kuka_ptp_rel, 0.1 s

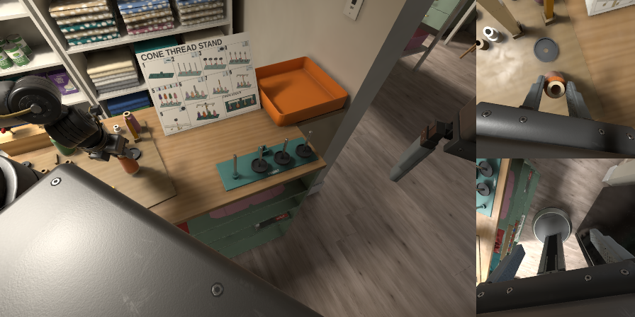R joints 132 24 -91 130 -75 39 -160, 363 -136 1269, 0 0 -100, 0 -100 0, 110. L joints 101 103 -119 130 -62 -29 -46, 300 555 970, 31 14 -94, 40 -92 0, 36. Torso joints 839. Base. Head 29 54. Camera 115 36 1524, 51 29 -81, 49 -87 0

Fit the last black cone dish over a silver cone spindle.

R: PTP_REL {A1 0.21, A2 0.00, A3 -0.04, A4 -0.40, A5 -0.18, A6 0.31, A7 -0.43}
L: PTP_REL {A1 0.21, A2 3.44, A3 1.85, A4 -0.27, A5 -1.79, A6 0.84, A7 -0.34}
L: GRIP(25.9)
SET_torso({t1 -2.3})
